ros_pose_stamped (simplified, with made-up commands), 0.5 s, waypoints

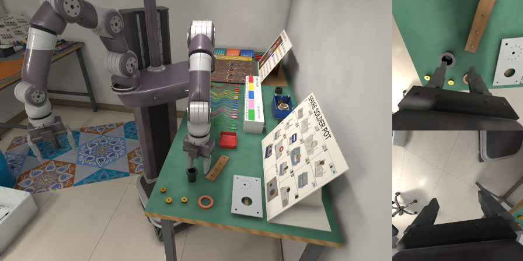R 239 -500 939, 0 0 -100, 0 100 0, 94. L 497 -84 887, -1 1 -100, 82 57 0, 51. Base. Camera 1022 -396 1482, -70 40 -58, 50 87 0
right_pose: {position: {x: 0.2387, y: -0.5004, z: 0.9390}, orientation: {x: 0.000, y: -1.000, z: -0.001, w: 0.001}}
right_gripper: {position: 0.0940}
left_pose: {position: {x: 0.4973, y: -0.0845, z: 0.8871}, orientation: {x: -0.464, y: -0.886, z: -0.002, w: 0.007}}
left_gripper: {position: 0.0511}
base: {forward: 0.0000, left: 0.0000, turn_left: 0.000}

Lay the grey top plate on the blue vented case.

right_pose: {position: {x: 0.2388, y: -0.5002, z: 0.9391}, orientation: {x: 0.000, y: -1.000, z: -0.001, w: 0.001}}
left_pose: {position: {x: 0.4988, y: -0.0883, z: 0.8716}, orientation: {x: -0.467, y: -0.884, z: 0.000, w: 0.000}}
